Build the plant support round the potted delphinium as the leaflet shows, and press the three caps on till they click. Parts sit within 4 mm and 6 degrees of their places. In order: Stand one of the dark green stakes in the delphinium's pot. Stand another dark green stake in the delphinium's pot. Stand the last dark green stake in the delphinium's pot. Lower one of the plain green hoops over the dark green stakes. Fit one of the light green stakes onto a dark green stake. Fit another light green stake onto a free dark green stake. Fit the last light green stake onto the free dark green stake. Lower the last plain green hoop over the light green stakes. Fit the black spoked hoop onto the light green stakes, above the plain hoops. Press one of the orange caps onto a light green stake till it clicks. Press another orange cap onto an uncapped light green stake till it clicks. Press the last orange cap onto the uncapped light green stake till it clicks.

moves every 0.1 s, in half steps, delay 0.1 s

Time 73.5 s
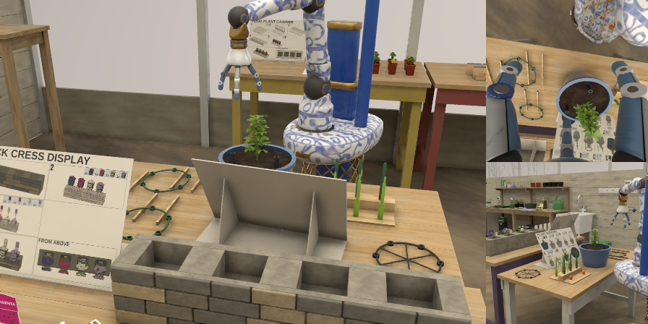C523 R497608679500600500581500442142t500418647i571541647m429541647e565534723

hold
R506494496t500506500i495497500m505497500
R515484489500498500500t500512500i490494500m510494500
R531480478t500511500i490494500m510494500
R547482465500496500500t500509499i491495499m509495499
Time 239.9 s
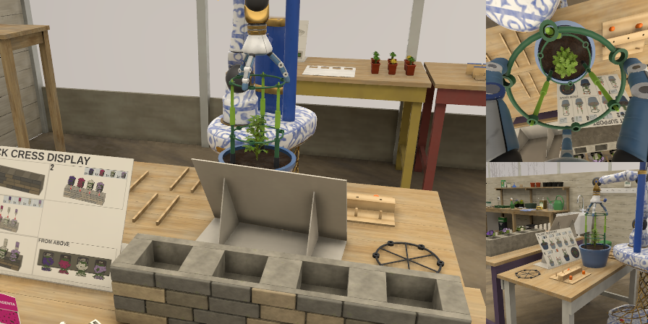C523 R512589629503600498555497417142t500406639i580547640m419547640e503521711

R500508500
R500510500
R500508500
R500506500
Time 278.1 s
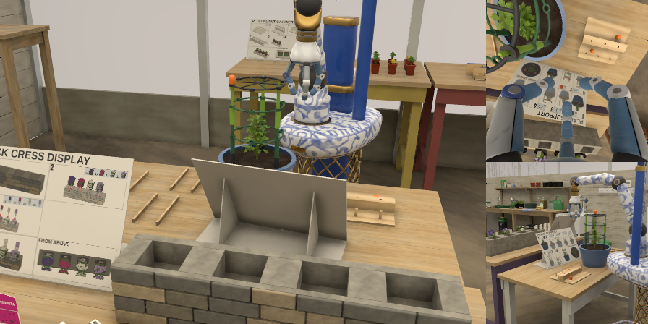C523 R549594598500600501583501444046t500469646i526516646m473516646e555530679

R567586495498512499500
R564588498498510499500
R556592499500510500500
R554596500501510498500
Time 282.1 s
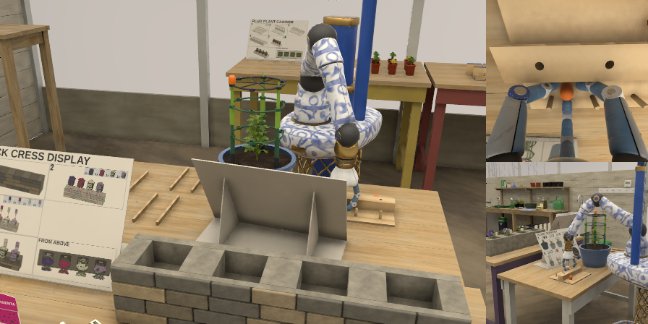C523 R581686600501600501571500429030t500478646i520511647m479513646e564558646

Rt500505500i495497500m504497500
Rt500505500i495497500m504497500
Rt500505500i495497500m504498500
Rt500499500i499500499m504498500
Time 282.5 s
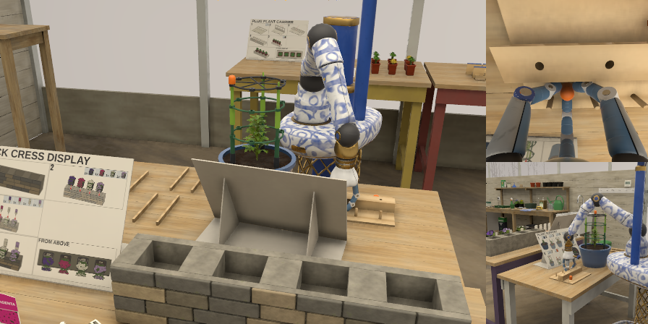C523 R581686600501600501571500429020t500483647i516509647m483509646e564558646

Rt500499500m504498500
Rm504498500
Rt500504499i494497498m503498499
Rt500509496i488493494m508495495
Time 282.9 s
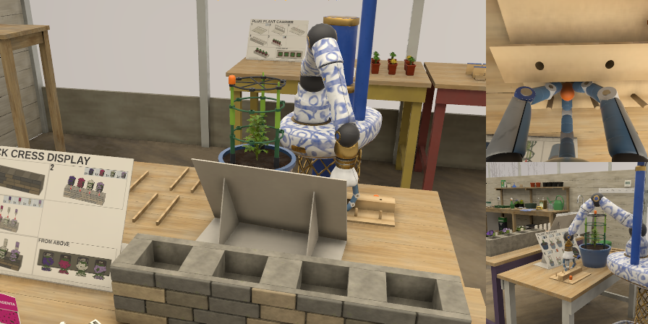C523 R581686600501600501571500429019t500482647i516509647m486508647e564558646

Rt500514494i482489491m514492491
Rt500514493i482489490m515492490
Rt500513494m515492491
Rm514493492
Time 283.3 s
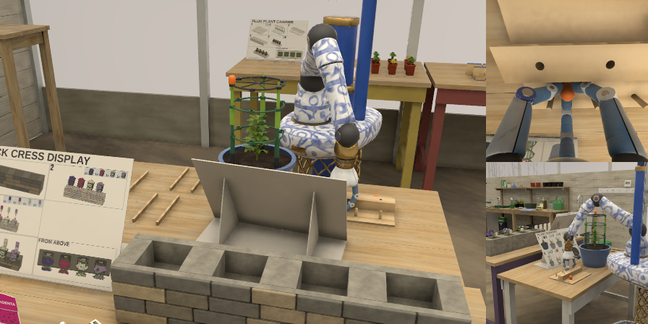C523 R580686600501600501571500429015t500484646i514508646m487507646e564558646

hold
hold
R500484500
R499464502
R498442504
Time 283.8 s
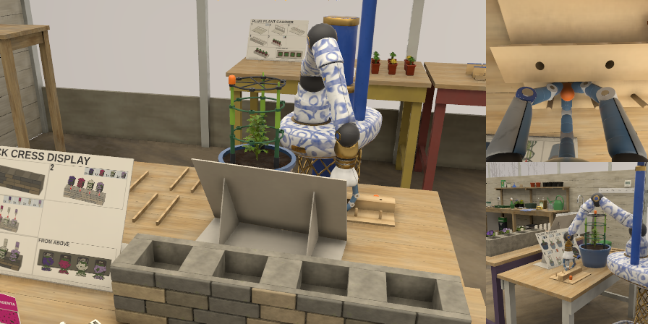C523 R581684600501600501571500429015t500484646i514508647m487507645e563555648

R498426504
R498410506
R496398509
R493392517502502501500
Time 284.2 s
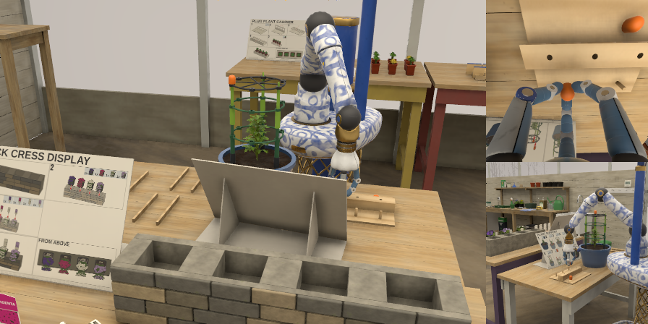C523 R580670600501600500570499429015t500484646i514508647m487507645e562548654

R492390520
R488392523502502501500
R486394529502502501500
R481396536
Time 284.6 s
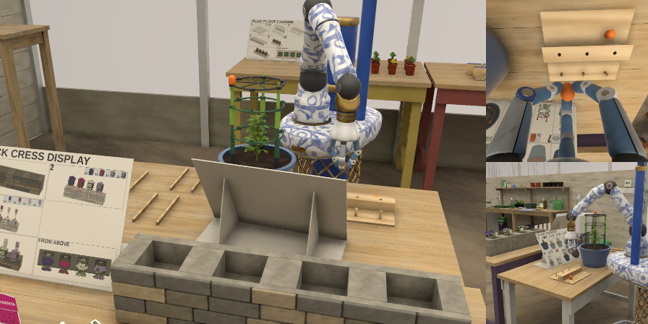C523 R579647604501600500570500428015t500485646i514508647m487507645e562536668

R478396538502504501500
R474400543i484489490m514494492
R468404545503504499500
R462406549503504499500
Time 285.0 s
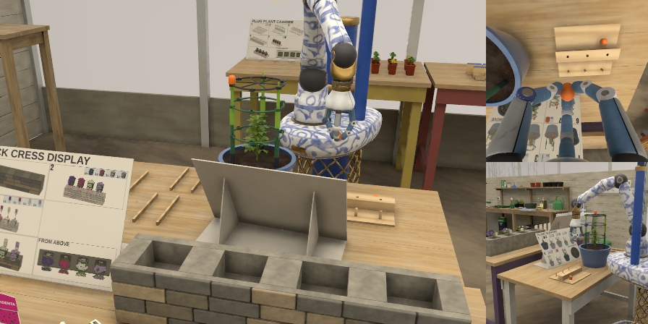C523 R574623613500600500568500427015t500485646i515508647m488507645e564525689

R457408552502504501500
R453412552502504501500
R448416552502504501500
R444420553502504501500
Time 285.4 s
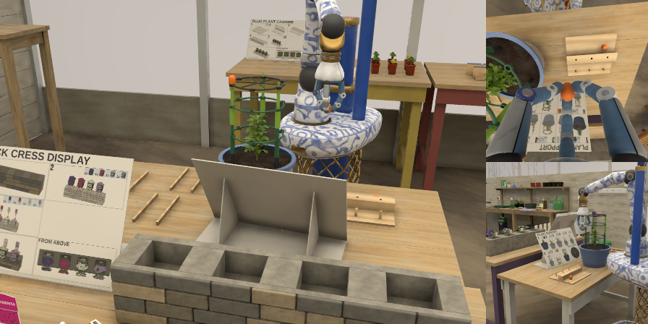C523 R565604624501600500566499425015t500485646i515508647m488507645e568521706

R439422553502504501500
R432426550502506501500
R426428548
R423432546504506502500
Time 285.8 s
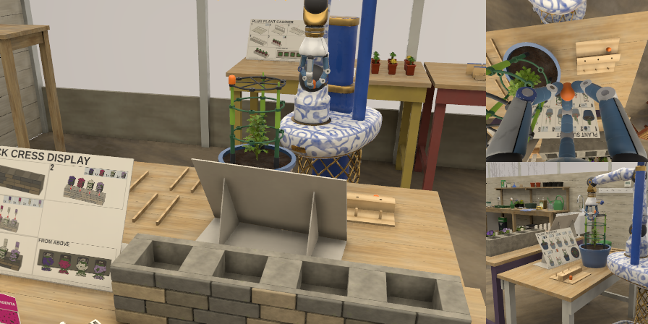C523 R552588635501600499563499422015t500485646i515508647m488507645e572521716

R418436542504506502500
R411442537502506501500
R408450534502506501500
R409464528502506501500
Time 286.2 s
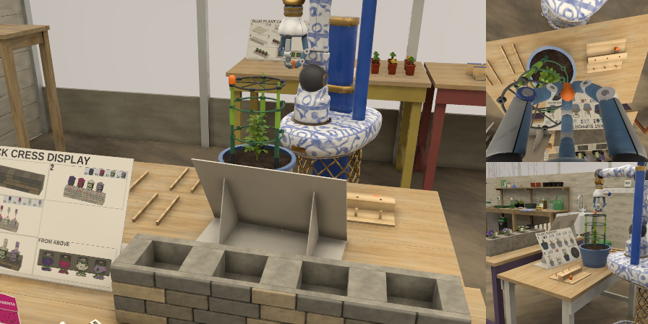C523 R534575644501600500560499420015t500485646i515508647m488507645e571521716

R416482520
R433510511502504501500
R452530506
R473538502
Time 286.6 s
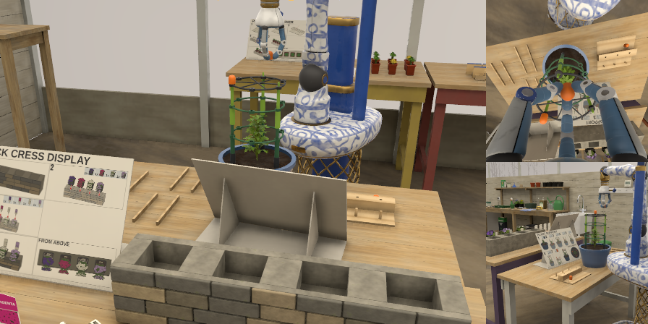C523 R519573648501600501557500418015t500485646i515508647m488507645e567521712

R488534502
R499520502
R500506500
hold
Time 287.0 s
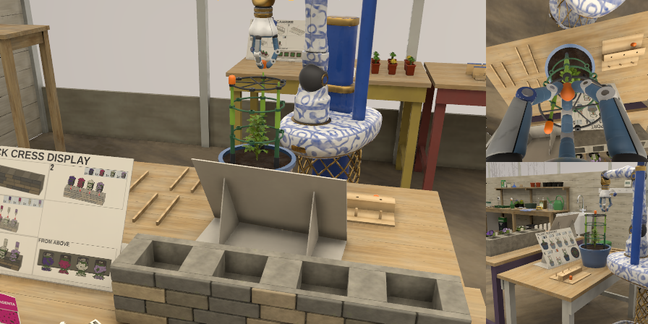C523 R516579648501600501557500418015t500485646i515508647m488507645e567521712

R500500500
hold
Rt501513494i482490490m513494493
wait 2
R501502503
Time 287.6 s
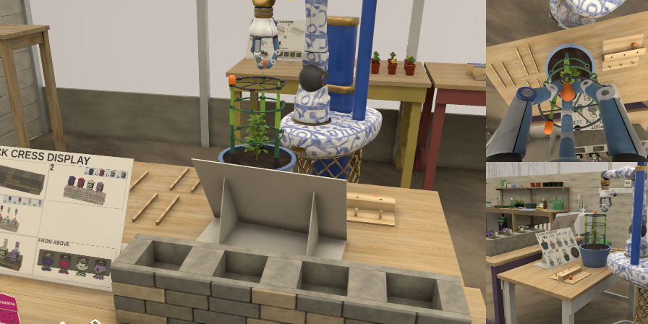C523 R516579648500600501557500418015t500485646i515508647m488507645e567521712

R501504507
R502506512
R503510510
R500510504
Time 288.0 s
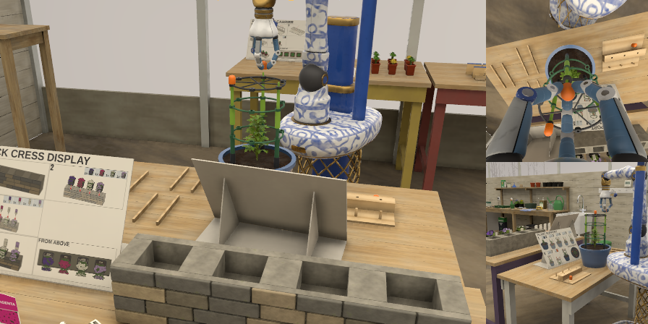C523 R517580649500600501557500418015t500485646i515508647m488507645e567521713

R498508499
R499506497
R499508497
R499510497
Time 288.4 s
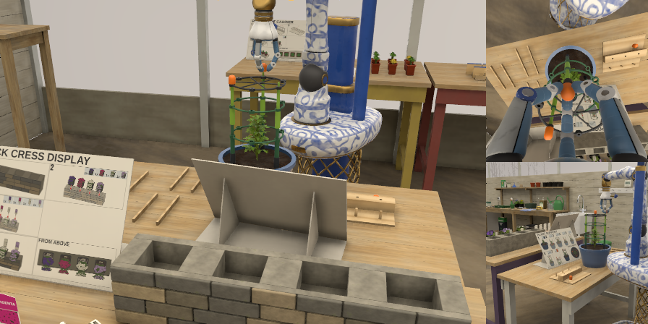C523 R517582650500600501557500418015t500485646i515508647m488507645e568521713

R498510499
hold
hold
hold
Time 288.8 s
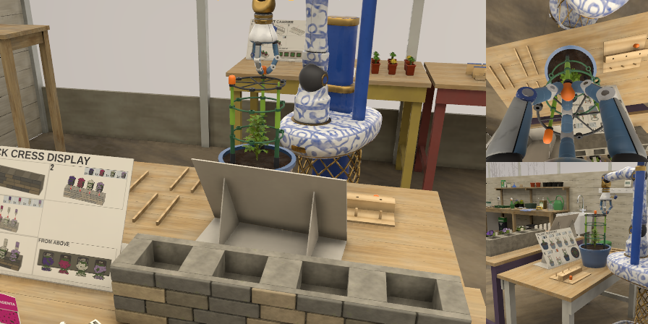C523 R517584650500600501557500418015t500485646i515508647m488507645e567521713

R502506501t501512494m512494494
R502514501t501512494
R500516500t501512494
R498516499t501512494
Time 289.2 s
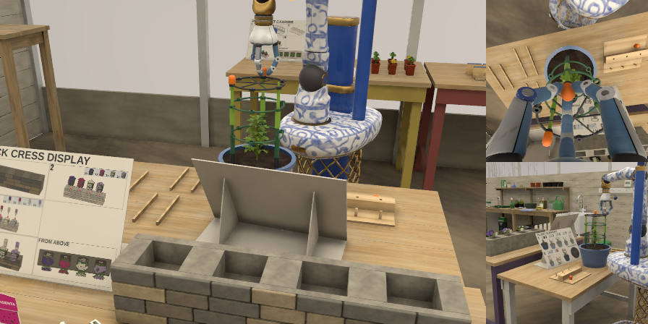C523 R517585650500600501557500418015t500485646i515509647m488508646e568521713

R500518500t501512494
R500520500t501512494
R500518500m514491492
hold
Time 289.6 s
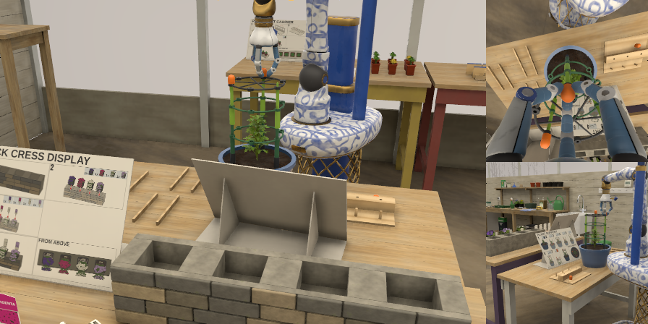C523 R517586650500600500557500418014t500485645i514509646m488507645e568520713

R498510499
R498504499
R498498499
R500492500
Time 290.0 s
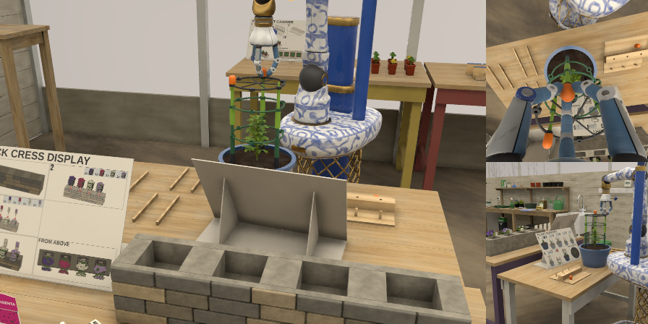C523 R517586650500600501557500418015t500485646i514508646m487507645e567521713

R500490500
R500492500
R500496500
hold
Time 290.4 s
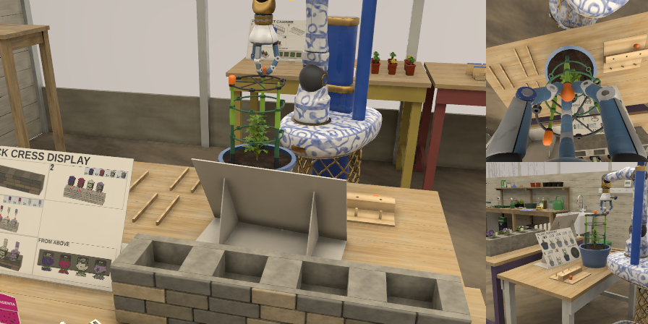C523 R517584650500600501557500418015t500485646i514509646m487507646e568521713

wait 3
R500504500
R500508500
R500508500
hold
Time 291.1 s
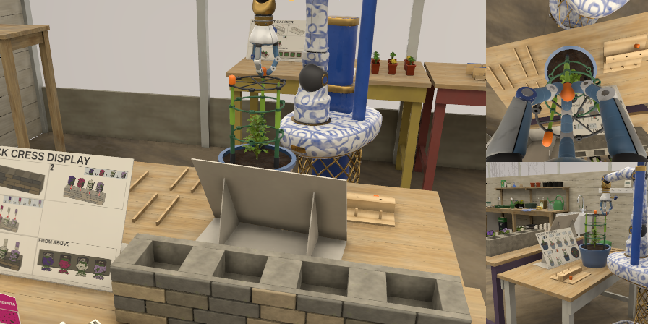C523 R517585650500600501557500418015t500485646i514509646m487507646e567521713

hold
R500498500t500509496i487492493m511494494
Rt500503499i495497498m504498498
R500496500t500499500i501500500m499500500
R500494500t500499500i501501500m499501500
R500482500t500499500i501501500m499501500
